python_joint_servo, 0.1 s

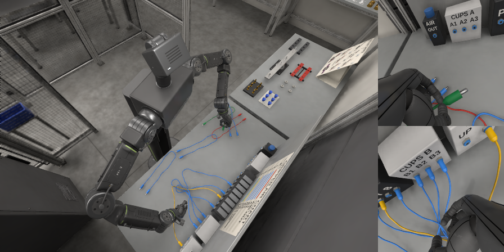R joints 1 85 -41 101 121 -35 67, 371 -343 135, 9 93 -35, 28 -37 -89, 10, tips 14 24 91, 14 55 91, 5 37 62, -8 34 55, -18 34 49. L joints 35 69 -80 132 18 -60 104, 349 203 115, -11 -32 -94, -93 -30 21, 0, tips 15 -33 90, 16 -45 91, 6 -38 53, -8 -35 48, -19 -35 43. Torso joints 933. Base. Camera 389 -399 1160, -21 41 -89, 87 49 2
right.servo_j([0.015, 1.486, -0.723, 1.763, 2.119, -0.615, 1.172])
right.gripper.move(0.010)
right.move_thumb(0.014, 0.024, 0.091)
right.move_index(0.014, 0.055, 0.091)
right.move_middle(0.005, 0.037, 0.062)
right.move_ring(-0.008, 0.034, 0.055)
right.move_little(-0.018, 0.034, 0.049)
left.servo_j([0.608, 1.208, -1.404, 2.307, 0.316, -1.053, 1.818])
left.gripper.move(0.000)
left.move_thumb(0.015, -0.033, 0.090)
left.move_index(0.016, -0.045, 0.091)
left.move_middle(0.006, -0.038, 0.053)
left.move_ring(-0.008, -0.035, 0.048)
left.move_little(-0.019, -0.035, 0.043)
torso.move(0.933)
base.move(0.000, 0.000, 0.000)

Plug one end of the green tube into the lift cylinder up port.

right.servo_j([0.014, 1.488, -0.723, 1.764, 2.122, -0.613, 1.169])
right.move_thumb(0.014, 0.024, 0.090)
right.move_index(0.014, 0.056, 0.091)
left.servo_j([0.669, 1.046, -1.310, 2.159, 0.511, -1.245, 1.985])
left.move_thumb(0.015, -0.040, 0.086)
left.move_index(0.018, -0.038, 0.087)
left.move_middle(0.006, -0.038, 0.052)
left.move_ring(-0.008, -0.036, 0.047)
left.move_little(-0.018, -0.035, 0.044)
